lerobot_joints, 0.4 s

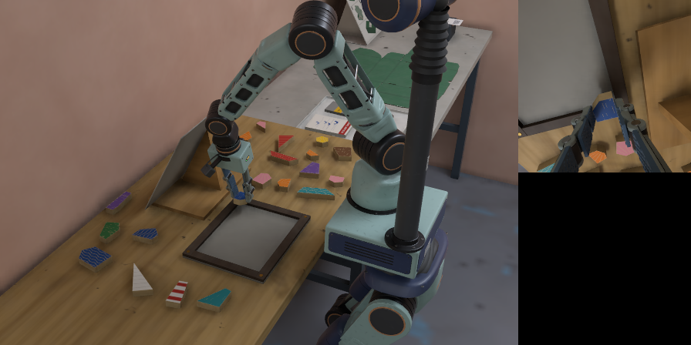R joints -53 27 -40 125 -1 39 106, 392 34 65, 0 -31 -95, 100 0 0, 32. Torso joints 368. Base. Camera -345 1352 1086, 39 -75 -54, -89 -46 -1
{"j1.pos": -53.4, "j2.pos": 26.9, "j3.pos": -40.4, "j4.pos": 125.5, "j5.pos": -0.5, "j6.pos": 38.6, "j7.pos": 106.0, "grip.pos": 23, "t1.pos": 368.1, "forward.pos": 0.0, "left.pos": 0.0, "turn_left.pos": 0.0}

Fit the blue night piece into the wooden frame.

{"j1.pos": -52.4, "j2.pos": 28.6, "j3.pos": -39.3, "j4.pos": 125.8, "j5.pos": 0.6, "j6.pos": 36.7, "j7.pos": 105.5, "grip.pos": 19, "t1.pos": 368.1, "forward.pos": -0.3, "left.pos": -0.1, "turn_left.pos": 0.0}
